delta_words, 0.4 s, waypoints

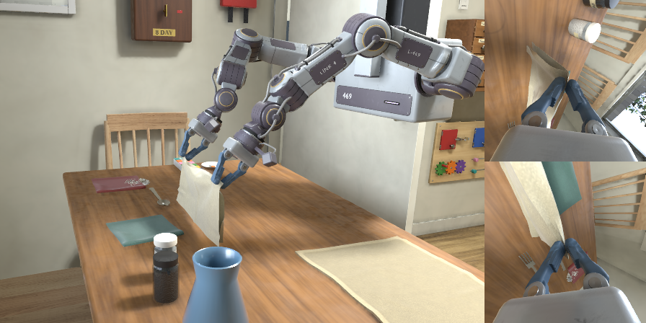R -140 295 1210, -56 79 -24, -73 -61 -31, 1. L -38 295 976, -57 79 -25, -72 -62 -31, 2. Base. Camera 463, 1 25 97, 100 -3 0

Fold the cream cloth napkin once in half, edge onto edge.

R down 1 away 1 tipaway 0 close 1 L right 0 open 2 B500500500
